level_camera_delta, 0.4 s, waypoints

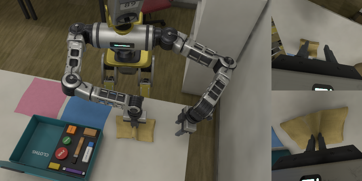R -7 1088 535, 0 100 0, 99 0 -12, 11. L 196 999 476, -34 94 4, -13 -1 -99, 52. Base. Camera 1132, 0 82 57, 100 0 0

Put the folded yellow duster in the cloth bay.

R484339496501500500498 L500500500 B500500500
